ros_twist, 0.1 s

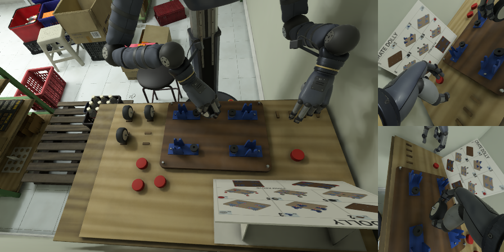R 416 -151 986, 0 -1 -100, 81 59 0, 55, tips 15 13 125, 23 83 125, 6 83 125, -10 43 56, -22 41 51. L 526 129 993, 0 0 -100, -73 69 0, 46, tips 16 -16 124, 24 -77 126, 6 -78 126, -10 -40 66, -21 -39 60. Camera 801 -253 1548, -51 4 -86, 25 96 -11

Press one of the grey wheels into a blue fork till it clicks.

right_twist: {linear: {x: 0.015, y: 0.192, z: 0.006}, angular: {x: -0.03, y: 0.00, z: 0.74}}
right_gripper: {position: 0.040}
right_thumb: {thumb_x: 0.000, thumb_y: 0.000, thumb_z: 0.000}
right_index: {index_x: 0.000, index_y: 0.000, index_z: 0.000}
right_middle: {middle_x: 0.000, middle_y: 0.000, middle_z: 0.000}
right_ring: {ring_x: 0.000, ring_y: 0.000, ring_z: 0.000}
right_little: {little_x: 0.000, little_y: 0.000, little_z: 0.000}
left_twist: {linear: {x: 0.000, y: 0.000, z: 0.000}, angular: {x: 0.00, y: 0.00, z: 0.00}}
left_gripper: {position: 0.046}
left_thumb: {thumb_x: 0.000, thumb_y: 0.000, thumb_z: 0.000}
left_index: {index_x: 0.000, index_y: 0.000, index_z: 0.000}
left_middle: {middle_x: 0.000, middle_y: 0.000, middle_z: 0.000}
left_ring: {ring_x: 0.000, ring_y: 0.000, ring_z: 0.000}
left_little: {little_x: 0.000, little_y: 0.000, little_z: 0.000}
